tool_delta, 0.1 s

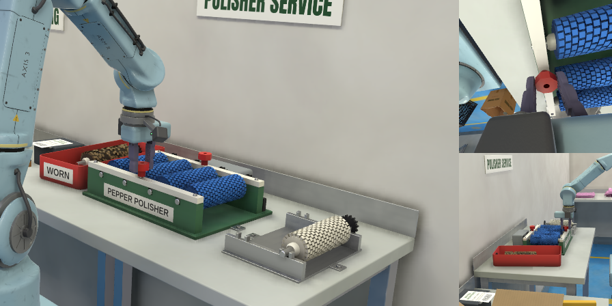R -171 304 1164, 0 100 1, 65 -1 76, 30. Camera 404, 2 22 98, 100 -7 0

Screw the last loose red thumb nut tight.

R504500500500500549471
